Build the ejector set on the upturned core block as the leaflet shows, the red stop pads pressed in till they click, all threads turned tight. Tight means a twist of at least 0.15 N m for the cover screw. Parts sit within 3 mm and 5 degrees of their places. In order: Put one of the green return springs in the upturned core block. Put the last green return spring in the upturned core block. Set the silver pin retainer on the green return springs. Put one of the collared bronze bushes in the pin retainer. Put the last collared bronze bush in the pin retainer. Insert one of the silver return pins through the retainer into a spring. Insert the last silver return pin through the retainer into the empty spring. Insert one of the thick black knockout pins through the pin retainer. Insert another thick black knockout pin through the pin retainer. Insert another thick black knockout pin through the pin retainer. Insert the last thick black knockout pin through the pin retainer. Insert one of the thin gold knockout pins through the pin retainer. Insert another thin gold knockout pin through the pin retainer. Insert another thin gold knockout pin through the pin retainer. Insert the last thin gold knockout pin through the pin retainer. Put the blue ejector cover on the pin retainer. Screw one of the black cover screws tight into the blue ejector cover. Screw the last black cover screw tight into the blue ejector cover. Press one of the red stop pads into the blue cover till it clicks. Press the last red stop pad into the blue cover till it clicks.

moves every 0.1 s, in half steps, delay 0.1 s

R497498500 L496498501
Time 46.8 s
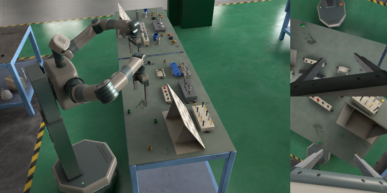C539 R481761582500600499552499415128e441693507 L468766713500600500448500585128e391712749

B500501498
B501502492
R496498501 B501504484
B502505476
B502507468
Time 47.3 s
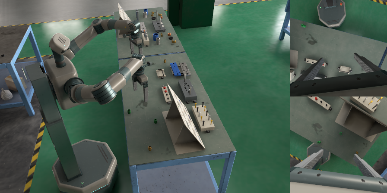C539 R479761579500600499549499413128e438693506 L470766710500600500450500587128e394712748

L497498500 B503509460
B504512452
B504513446
B505514440
B505515434
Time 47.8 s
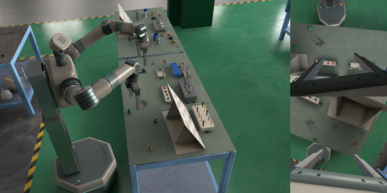C539 R470761561500600499534499406128e418693496 L482766692500600500466500594128e412712743

B506517428
B506518424
B507518421
B507519418
B507519416
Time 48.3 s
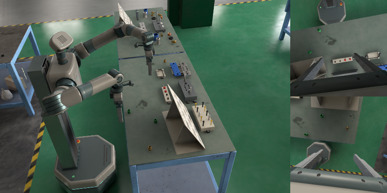C539 R448761536500600499508499400128e382693488 L495766659500600500492500600128e441712727

B507520415
B508520414
B508520414
B507519416
B507519418
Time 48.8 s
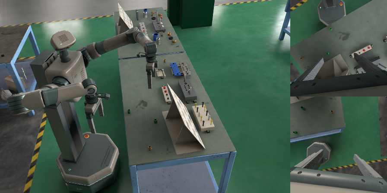C539 R415761517500600499476499403128e338694491 L499766618500600500524500597128e468712700

B507519420
B506518424
B505516429
B505515433
B505514438
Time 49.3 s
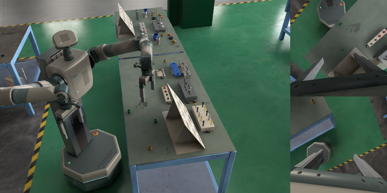C539 R383761508499600500451499413128e300694505 L491766583500600500549500587128e484712669

B505513445
B504511452
B503510459
B502508467
B502506475
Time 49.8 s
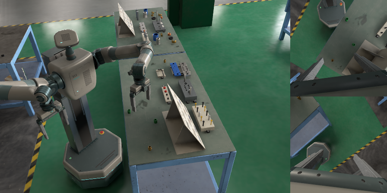C539 R361761507499600500436499424128e278694521 L480766561500600500564500577128e490712646

B502504483
B501502491
hold
hold
hold
